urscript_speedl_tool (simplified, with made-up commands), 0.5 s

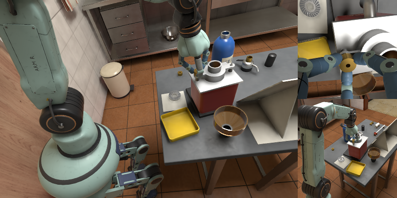R 97 377 444, 16 99 3, 90 -13 -42, 20, tips 0 -17 146, 16 9 146, -16 8 146. Base. Camera 583, -15 73 66, 98 20 0

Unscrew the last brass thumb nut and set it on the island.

speedl(in_tool([-0.001, 0.001, -0.002, 0.00, -0.01, -2.15]), a=5)
rq_move(247)
set_thumb([0.000, -0.002, 0.000])
set_index([0.000, 0.000, 0.000])
set_middle([0.000, 0.000, 0.000])
set_base([0.000, 0.000, 0.000])
